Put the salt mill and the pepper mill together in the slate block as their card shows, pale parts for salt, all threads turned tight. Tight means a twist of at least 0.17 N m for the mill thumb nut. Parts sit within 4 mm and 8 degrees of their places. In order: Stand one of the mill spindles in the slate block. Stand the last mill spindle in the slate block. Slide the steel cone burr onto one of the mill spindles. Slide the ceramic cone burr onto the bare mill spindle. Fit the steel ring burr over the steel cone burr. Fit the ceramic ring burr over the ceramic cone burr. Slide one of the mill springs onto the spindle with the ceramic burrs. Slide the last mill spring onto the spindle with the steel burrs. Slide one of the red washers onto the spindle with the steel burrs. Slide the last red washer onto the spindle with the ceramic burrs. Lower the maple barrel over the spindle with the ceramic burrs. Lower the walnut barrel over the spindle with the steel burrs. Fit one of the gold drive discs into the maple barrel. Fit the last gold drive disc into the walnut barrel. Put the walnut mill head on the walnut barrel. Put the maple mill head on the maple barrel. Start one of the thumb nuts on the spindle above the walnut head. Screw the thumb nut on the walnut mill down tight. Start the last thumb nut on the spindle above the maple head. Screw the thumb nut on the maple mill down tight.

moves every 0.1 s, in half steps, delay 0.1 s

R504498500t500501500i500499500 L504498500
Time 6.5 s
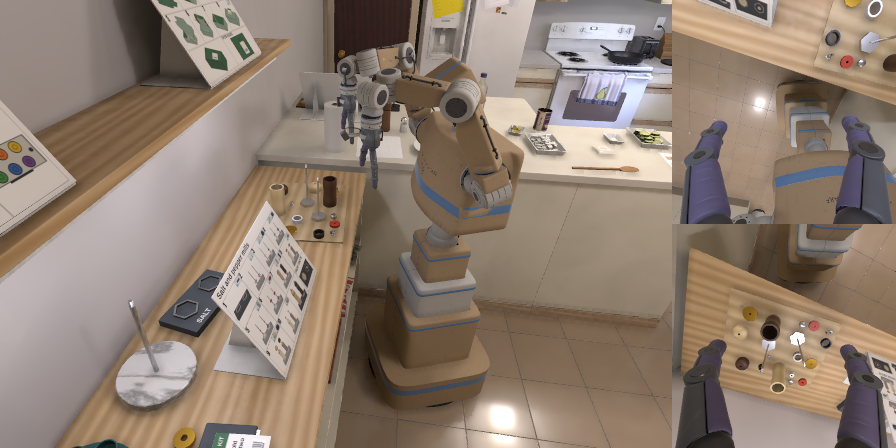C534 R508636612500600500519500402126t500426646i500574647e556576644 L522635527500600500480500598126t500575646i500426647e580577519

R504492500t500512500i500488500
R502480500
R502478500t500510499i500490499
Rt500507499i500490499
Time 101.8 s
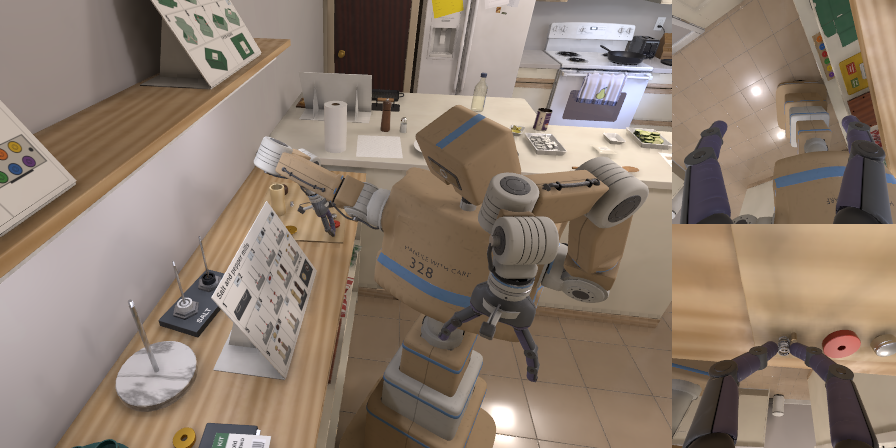C534 R495713562536593497507500600011t500486646i500514647e453618519 L561635361500600500416500555126t500575646i500426647e608577396

Rt500502499i500495498
Rt500506497i500490495
Rt500507497i500491496
Rt500507498
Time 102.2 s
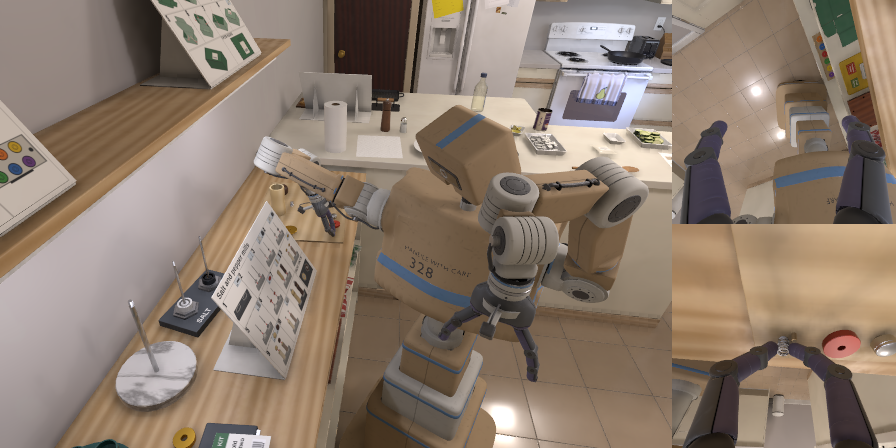C534 R495713562536593497507500600009t500486646i500512646e453618519 L561635361500600500416500555126t500575646i500426647e608577396

Rt500507498i500492497
hold
hold
R502480501
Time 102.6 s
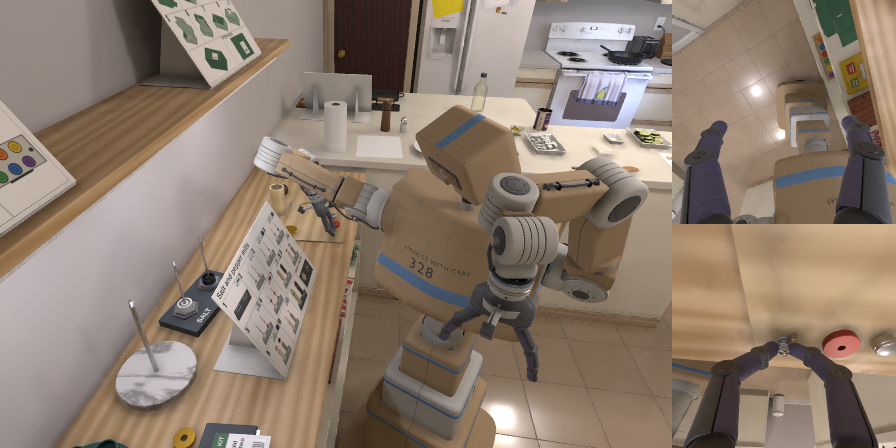C534 R495713562536593497507500600009t500487646i500512646e453618519 L561635361500600500416500555126t500575646i500426647e608577396

R502460501
R504432502502504501500
R504410502500508500500
R504394502500510500500
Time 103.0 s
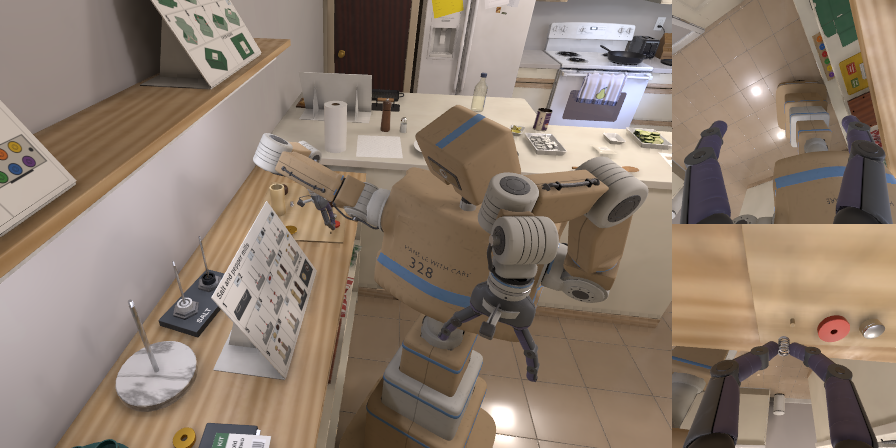C534 R495704562536593498508499600009t500487646i500512646e454614516 L561635361500600500416500555126t500575646i500426647e608577396

R502388501498514499500e516456481
R494384500498516499500
R484386498498518499500
R467388495498520499500
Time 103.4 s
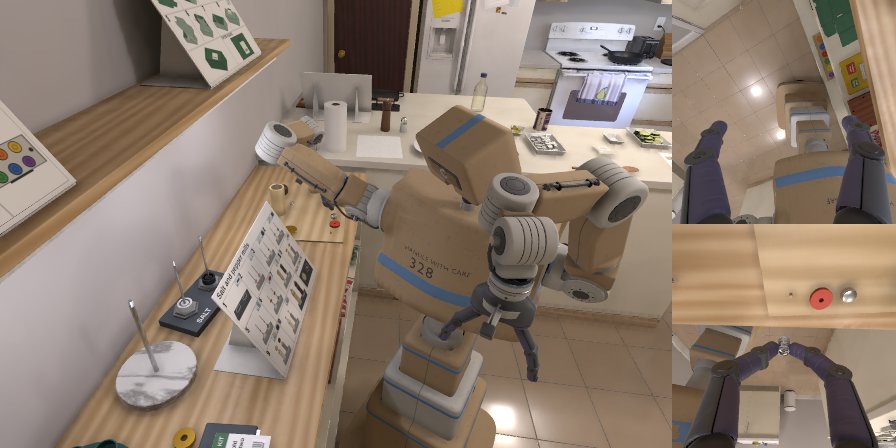C534 R493681561535593494517500598009t500487646i500512646e457605512 L561635361500600500416500555126t500575646i500426647e608577396

R452400491498522499500
R432416487498522499500
R414430484500524500500
R402452481500524500500
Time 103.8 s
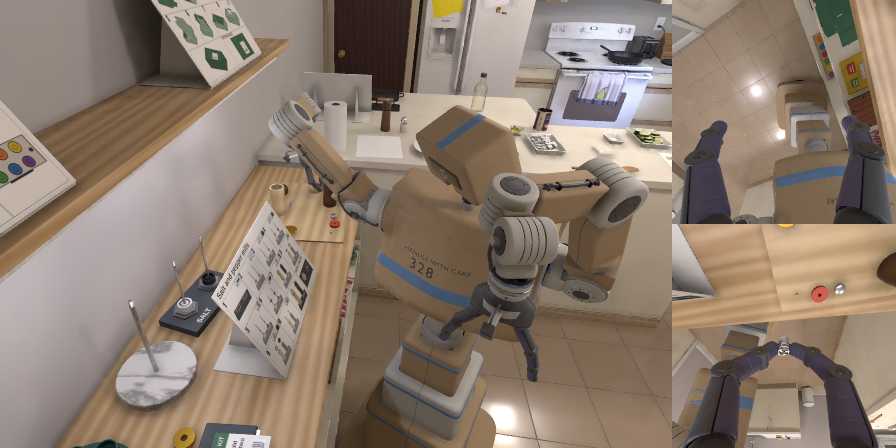C534 R481662559534593489532500595009t500487646i500512646e468590509 L561635361500600500416500555126t500575646i500426647e608577396

R395470481500526500500e561480568
R389484481499526502500
R387494480499526502500
R386496477499528502500
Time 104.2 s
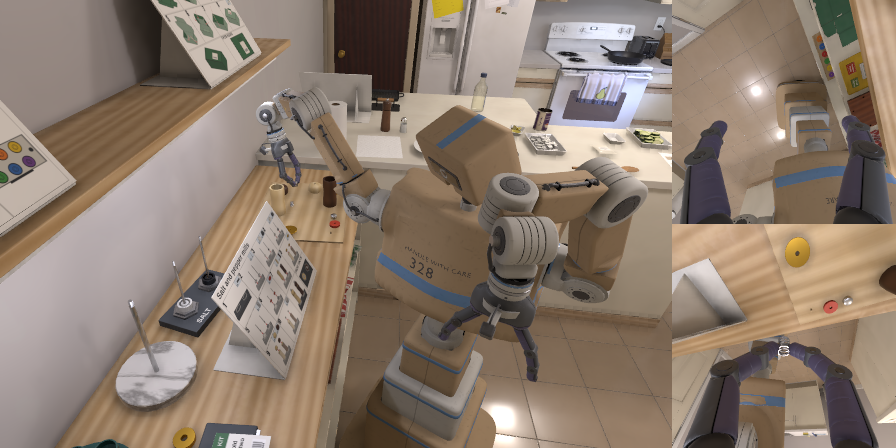C534 R460657555532593483547499588009t500487646i500512646e481584521 L561635362500600500416500555126t500575646i500426647e608577396

R385496475499528502500
R387496471498528504500
R390498468498528504500
R391498460501530503500
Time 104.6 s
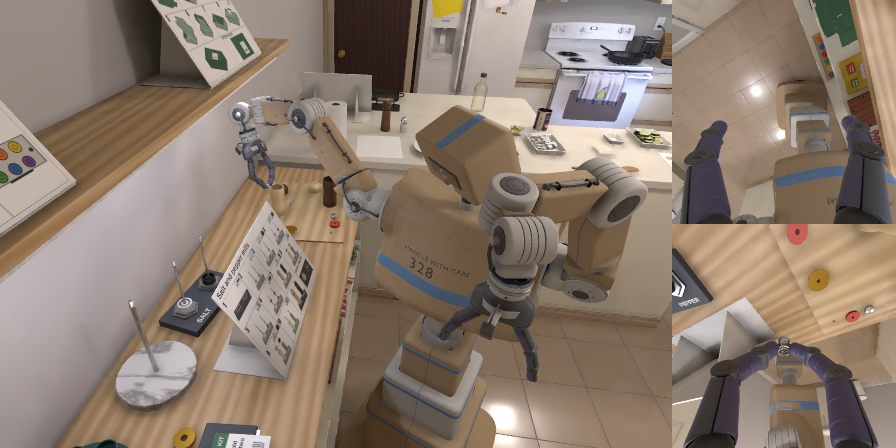C534 R437657550529593477563500578009t500487646i500512646e479593533 L561635361500600500416500555126t500575646i500426647e608577396

R398498449501528503500
R406498434499528502500
R419498424498528504500
R432498412498528504500
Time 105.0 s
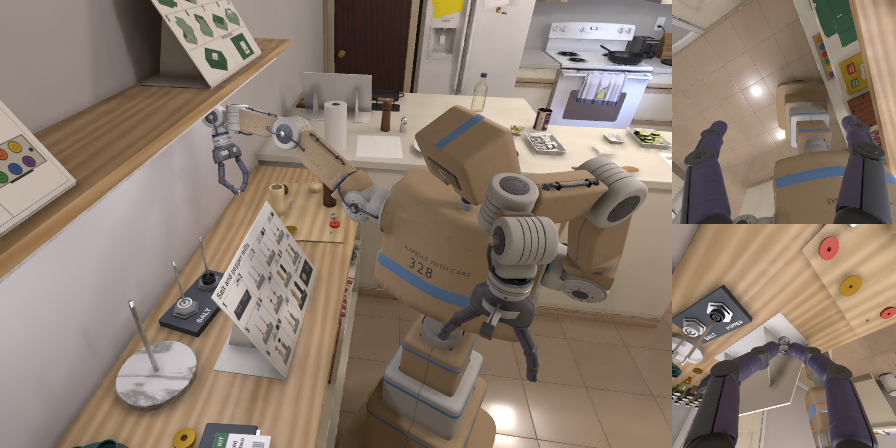C534 R416657538524593473577499564009t500487646i500512646e467605532 L561635361500600500416500555126t500575646i500426647e608577396

R443498401499528502500
R457498394499526502500
R465498391497526501500
R472496389497524503500
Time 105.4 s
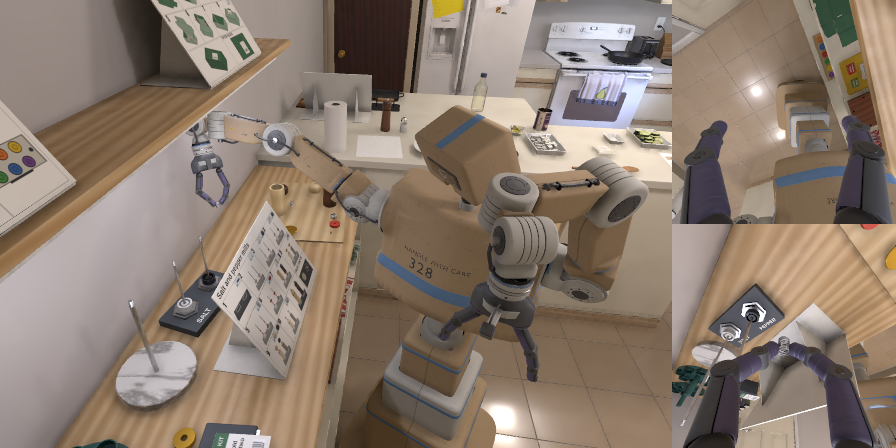C534 R405657519518594470587499549009t500487646i500512646e461606523 L561635361500600500416500555126t500575646i500426647e609577396

R472496385497524503500
R473496385498522504500
R473498385497522501500
R473496385497522501500
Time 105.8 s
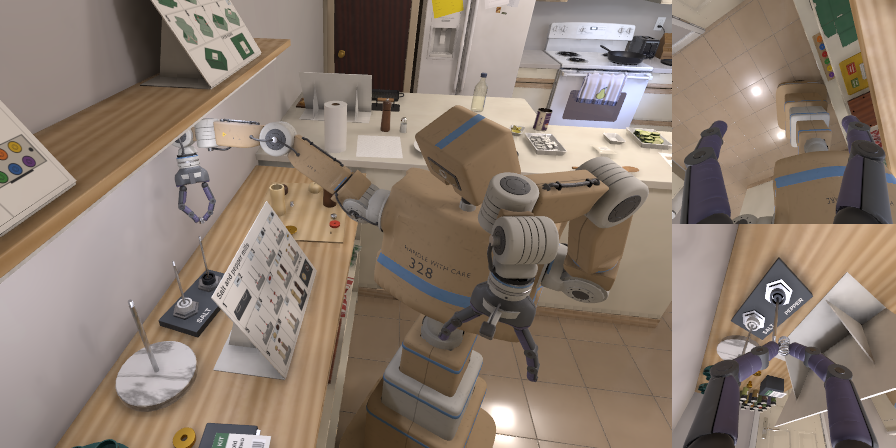C534 R398657496513594468594499535009t500487646i500512646e459602514 L561635361500600500416500555126t500575646i500426647e609577396

R473496385497520501500
R473496387497518501500
R475498392497516501500
R480502412
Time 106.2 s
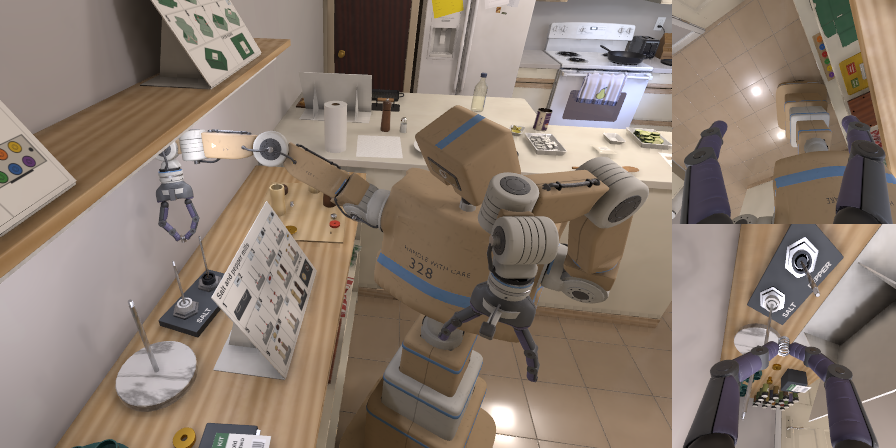C534 R392657473509594466597499523009t500487646i500512646e456604502 L561635361500600500416500555126t500575646i500426647e609577396

R487504436497506503500
R494502467
hold
hold
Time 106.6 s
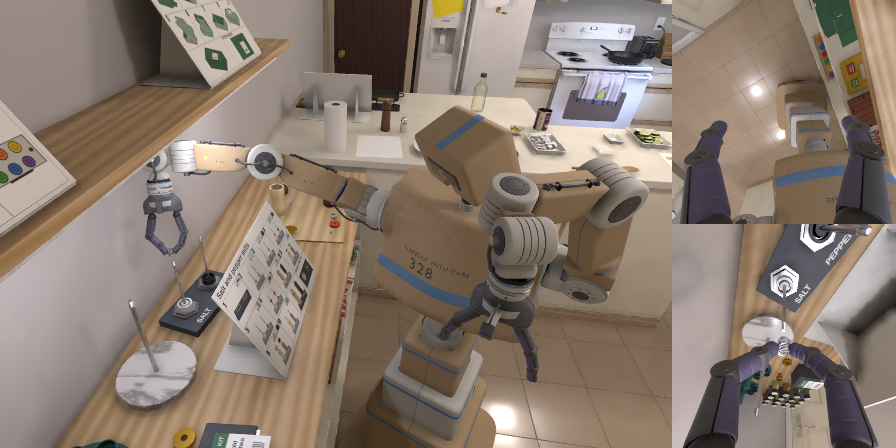C534 R389658462507594465598500520009t500487646i500512646e452610494 L561635361500600500416500555126t500575646i500426647e609577396

R506496500
hold
R506500500
R506510500
